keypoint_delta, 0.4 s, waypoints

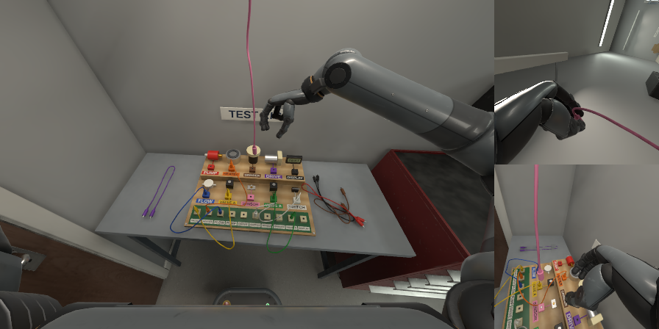R 78 308 413, -25 94 -25, -71 0 70, 37, tips 16 20 124, 26 73 124, 6 73 125, -13 40 66. L 14 -131 395, 63 42 65, -61 78 9, 4, tips 17 -34 124, 24 -56 125, 6 -54 125, -14 -43 56. Base. Head 0 49. Camera 641, 0 75 66, 100 0 0

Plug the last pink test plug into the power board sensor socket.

R481510481505501499498501504t500499500i500500500m500500500r500500500 L500500500503496499497503500t501489497i500506498m500506497r500500500 B500500500
